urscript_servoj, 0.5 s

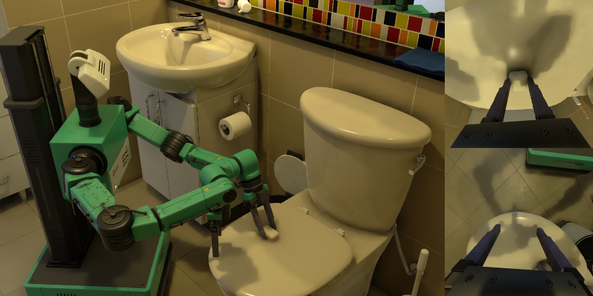R joints 82 57 -77 90 -95 96 -147, 454 -215 482, 0 0 -100, 0 100 0, 80. L joints 63 -14 -50 52 36 -78 5, 604 -120 455, 32 -31 -90, 70 72 0, 37. Torso joints 279. Camera 585 -1274 1457, -8 85 -52, 100 8 -3
servoj([1.4304, 0.9872, -1.3478, 1.5697, -1.6497, 1.6757, -2.5719]) # right
rq_move(0) # right
servoj([1.0990, -0.2514, -0.8663, 0.9035, 0.6336, -1.3616, 0.0838]) # left
rq_move(137) # left
set_torso([0.279])

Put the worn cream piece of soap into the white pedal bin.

servoj([1.1181, -0.2053, -0.8141, 1.0302, 0.6417, -1.4845, 0.0944]) # left
rq_move(156) # left
